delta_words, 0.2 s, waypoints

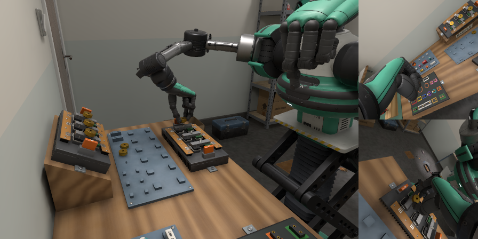R 11 302 757, 12 99 -11, 74 -1 67, 18, tips 16 30 124, 23 64 125, 6 63 125, -10 44 56, -22 42 51. L 181 82 356, 0 100 0, 93 0 38, 0, tips 21 -44 81, 17 -48 125, 6 -43 74, -10 -40 66, -22 -38 60. Base. Camera 387, 0 38 93, 100 0 0

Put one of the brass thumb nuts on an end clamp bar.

R down 3 tipaway 0 close 15t501515495i499492498m500494497r500500500l500500500 L right 0t500500500i500500500m500500500r500500500l500500500 B500500500
